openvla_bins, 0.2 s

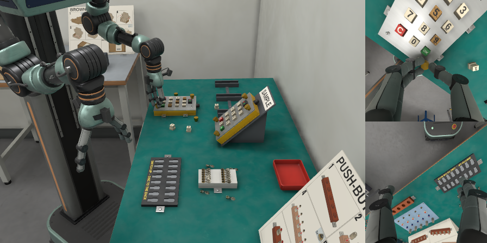R -199 73 791, 4 84 54, 61 -45 66, 126, tips 0 -75 146, 12 74 147, -12 74 147. L -105 -77 1294, 4 84 54, 58 42 -70, 8, tips 0 13 145, 12 -11 146, -12 -12 147. Base. Camera 679, -4 -84 -54

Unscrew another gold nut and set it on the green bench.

128 128 128 128 128 128 255 128 128 128 128 128 128 128 128 128 128 128 128 129 144 137 18 128 133 130 128 124 129 128 123 129 128 128 128
